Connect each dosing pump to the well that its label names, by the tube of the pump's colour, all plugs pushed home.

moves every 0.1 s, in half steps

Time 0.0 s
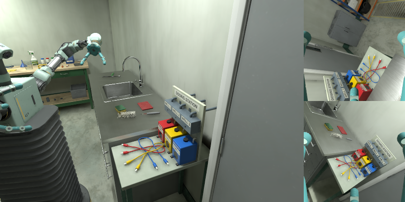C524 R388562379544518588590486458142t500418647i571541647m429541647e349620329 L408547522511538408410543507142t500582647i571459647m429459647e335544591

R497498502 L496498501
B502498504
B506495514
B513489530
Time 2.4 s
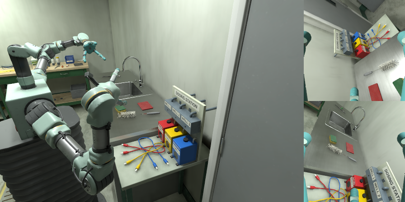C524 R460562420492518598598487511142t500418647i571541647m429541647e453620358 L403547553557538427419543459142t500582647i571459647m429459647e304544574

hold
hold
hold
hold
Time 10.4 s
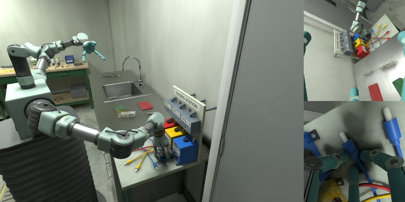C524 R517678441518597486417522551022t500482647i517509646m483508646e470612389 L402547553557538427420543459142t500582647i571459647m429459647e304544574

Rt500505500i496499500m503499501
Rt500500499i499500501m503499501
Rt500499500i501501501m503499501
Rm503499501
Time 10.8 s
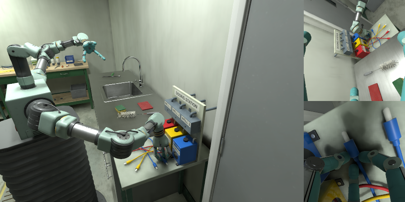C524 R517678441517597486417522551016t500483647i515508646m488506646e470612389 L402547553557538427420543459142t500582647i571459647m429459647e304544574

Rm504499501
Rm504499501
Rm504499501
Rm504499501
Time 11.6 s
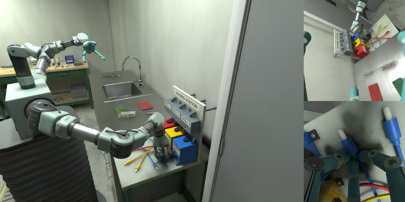C524 R517679441518597486417522551010t500482647i516508646m496501647e470612390 L402547553557538427420543459142t500582647i571459647m429459647e304544574

Rt500523488i475487484m525487479
Rt500533477i462480466m536480458
Rt500532475i459480461m538479452
hold
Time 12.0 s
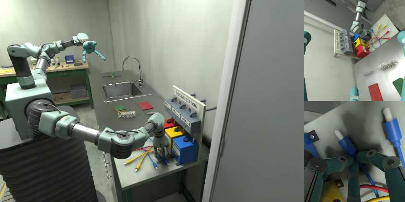C524 R517679441517597486417522551001t500490644i513505644m499499645e470612389 L402547553557538427420543459142t500582647i571459647m429459647e304544574

Rt500530477i460480462m538480454
hold
hold
hold
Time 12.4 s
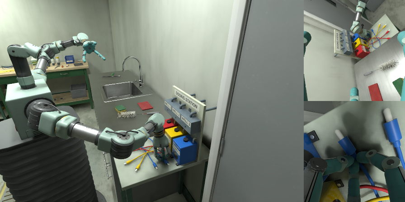C524 R517679441517597486417522551000t500491643i513505644m499499645e470612389 L402547553557538427420543459142t500582647i571459647m429459647e304544574

hold
hold
hold
hold
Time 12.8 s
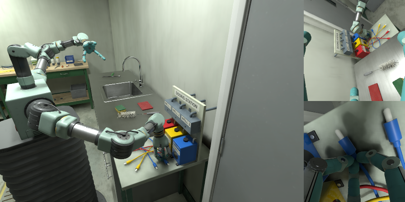C524 R517679441517597486417522551000t500491643i513505644m499499645e470612389 L402547553557538427420543459142t500582647i571459647m429459647e304544574

hold
hold
hold
hold
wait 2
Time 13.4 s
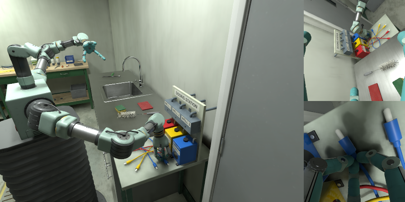C524 R517679441517597486417522551000t500491643i513505644m499499645e470612389 L402547553557538427420543459142t500582647i571459647m429459647e304544574

hold
hold
hold
hold
hold
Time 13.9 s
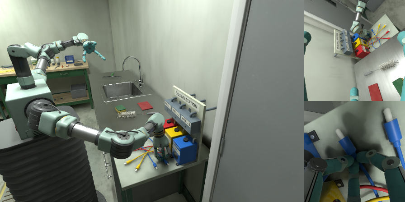C524 R517679441518597486417522551000t500491643i513505644m499499645e470612389 L402547553557538427420543459142t500582647i571459647m429459647e304544574

hold
hold
hold
R499496498
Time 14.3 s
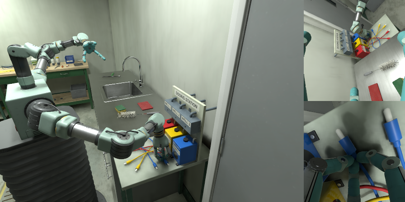C524 R517679441518597486417522551000t500491643i513505644m499499645e470612389 L402547553557538427420543459142t500582647i571459647m429459647e304544574

R498488497
R492474496500494500500
R486458493500486500500t500525482i464482469m534481462
R475450488500470500500t500520487i469485477m530484471
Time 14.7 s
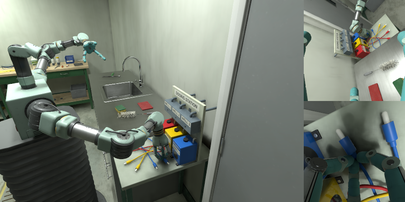C524 R516675440518597486415522547001t500491643i513505645m499500645e470610388 L403547553557538427420543459142t500582647i571459647m429459647e304544574

R468450481498456501500
R465460480497446502500
R468466481497440502500t500516491i475488483m525487478
R474476483497438502500t500512493i479490487m521489483
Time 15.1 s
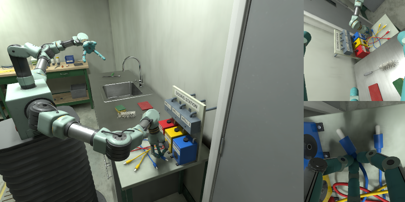C524 R511669437521597491405522520001t500490644i514505645m498500645e469605380 L402547553557538427420543459142t500582647i571459647m429459647e304544574

R479482483497436502500
R486486486497436502500
R488486486497436502500
R491490487497436502500
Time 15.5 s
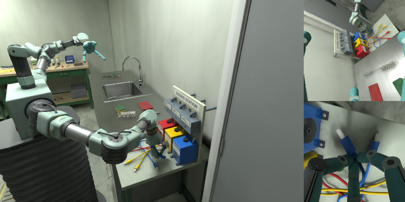C524 R509667435522597496403521485002t500490644i514505645m498499645e467603374 L402547553557538427420543459142t500582647i571459647m429459647e304544574

R495492489497436502500
R498496489497436502500
R502498492497434499500
R507502493497434499500
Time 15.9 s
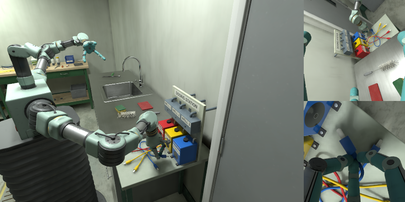C524 R509667434522598502415520451002t500490644i514505645m498499645e466601370 L402547553557538427420543459142t500582647i571459647m429459647e304544574

R514504496497436499500
R527510501497442499500
R535514506497450499500
R537516509499464498500
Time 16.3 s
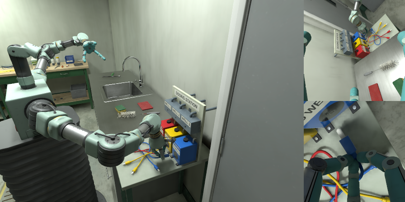C524 R514669434520598507435519426002t500490644i514505645m498499645e465601370 L402547552557538427420543459142t500582647i571459647m429459647e304544574

R530512509499478498500
R518506505
R508502502499496498500
hold
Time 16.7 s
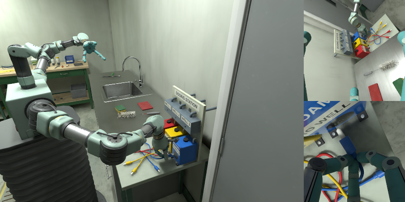C524 R517671435520598508440519422002t500490644i514505645m498499645e466602372 L402547553557538427420543459142t500582647i571459647m429459647e304544574

hold
hold
hold
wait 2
R496498501502502499500
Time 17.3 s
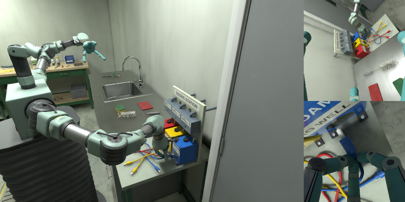C524 R517671435520598508441519422002t500490644i514505645m498499645e466602372 L402547553557538427420543459142t500582647i571459647m429459647e304544574

R497498502502504499500
R497498502503506498500
R497498502
hold
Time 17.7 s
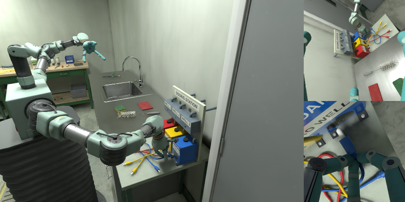C524 R517671436521597509439520424002t500490644i514505645m498499645e466603372 L402547553557538427420543459142t500582647i571459647m429459647e304544574

hold
hold
R501496494498500501500
R504494488498498504500
R507494486
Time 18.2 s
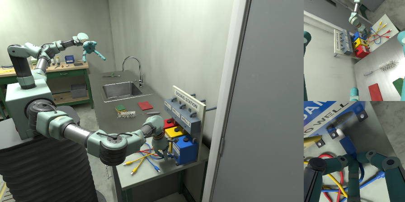C524 R517671435521597508438520424002t500490644i514505645m498499645e466603372 L402547553557538427420543459142t500582647i571459647m429459647e304544574

R507494486498498504500
R504496488
hold
hold
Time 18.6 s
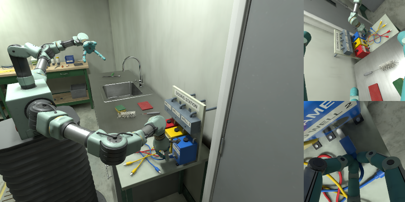C524 R519671433519598508439518423002t500490644i514505645m498499645e466602372 L402547553557538427420543459142t500582647i571459647m429459647e304544574

R499496498
hold
hold
hold
R493498504
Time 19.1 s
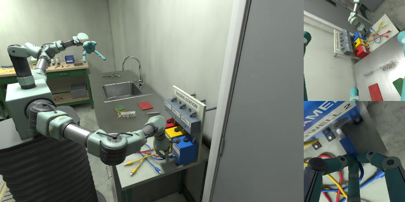C524 R519670433519598508439518423002t500490644i514505645m498499645e466602372 L402547553557538427420543459142t500582647i571459647m429459647e304544574

R491498508502500499500
R487500513502500496500
R490500514
R492500510
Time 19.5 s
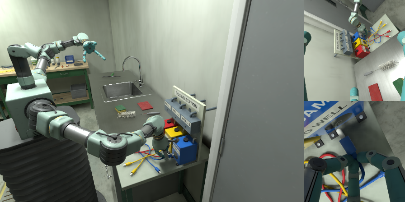C524 R517671435521597508439520423002t500490644i514505645m498499645e466602372 L402547553557538427420543459142t500582647i571459647m429459647e304544574

R494498506
hold
hold
hold
R500496493
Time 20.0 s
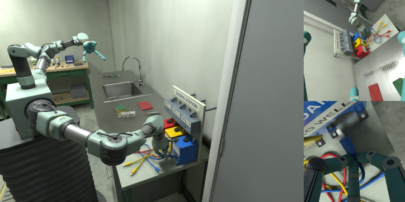C524 R517671436521597509439520423002t500490644i514505645m498499645e466603372 L402547553557538427420543459142t500582647i571459647m429459647e304544574

R504496488499500503500
R508496483
R508496483498500504500
R506496487
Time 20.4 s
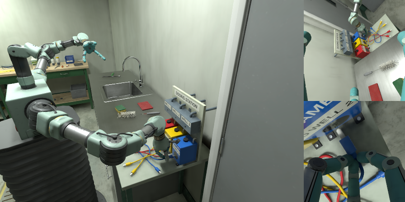C524 R518671434519598508439518423002t500490644i514505645m498499645e466602372 L402547553557538427420543459142t500582647i571459647m429459647e304544574

hold
hold
hold
hold
R501498504
